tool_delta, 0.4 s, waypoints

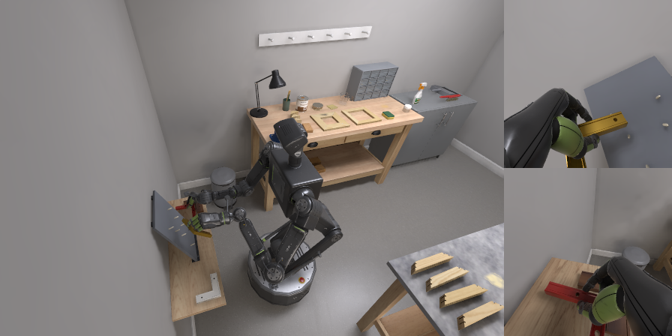R -392 1167 966, -54 83 -12, -21 0 98, 7, tips 16 31 124, 17 60 126, 6 45 63, -10 43 56, -22 41 51. L -274 948 661, -79 60 -10, 55 77 32, 11, tips 15 -29 124, 16 -64 125, 7 -45 63, -10 -43 56, -22 -42 51. Base. Camera 1227, 0 66 75, 100 0 0

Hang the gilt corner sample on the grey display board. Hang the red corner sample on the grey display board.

R500500500500500500493t502515495i502485495m500500500r500500499l500500500 L547460505499515551489t501486495i502514495m500500500r500500500l500500500
